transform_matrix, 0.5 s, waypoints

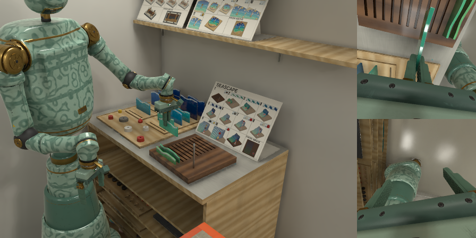R 333 -241 922, 0 0 -100, 0 -100 0, 110. L 438 252 1016, 0 0 -100, -52 -85 0, 5. Base. Camera 1010 -1096 1707, -32 85 -41, 93 36 1
right matrix: 1.000 0.000 -0.001 0.333 0.000 -1.000 -0.001 -0.241 -0.001 0.001 -1.000 0.922; gripper: 0.110
left matrix: 0.855 -0.519 -0.004 0.438 -0.519 -0.855 0.002 0.252 -0.004 0.000 -1.000 1.016; gripper: 0.005
base: 0.000 0.000 0.000

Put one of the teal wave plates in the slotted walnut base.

right matrix: 1.000 0.000 -0.001 0.333 0.000 -1.000 0.000 -0.241 -0.001 0.000 -1.000 0.922
left matrix: 0.850 -0.526 0.006 0.496 -0.526 -0.850 -0.003 0.164 0.006 -0.001 -1.000 0.983; gripper: 0.000
